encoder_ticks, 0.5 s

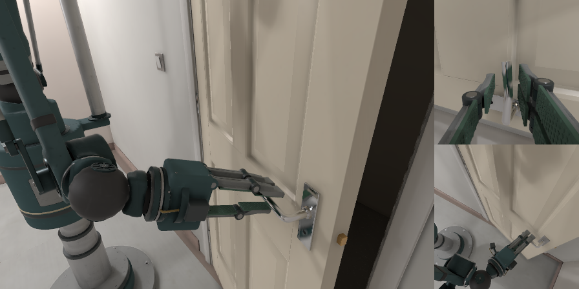R joints -10 41 159 68 69 7, 769 402 959, 19 92 -34, 6 34 94, 38. Torso joints 182. Camera 1071 116 1289, -76 46 -45, 54 84 -5
1932,2520,3854,2827,2836,2132,38,182

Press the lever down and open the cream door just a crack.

2010,2472,3847,2836,2909,2102,75,182
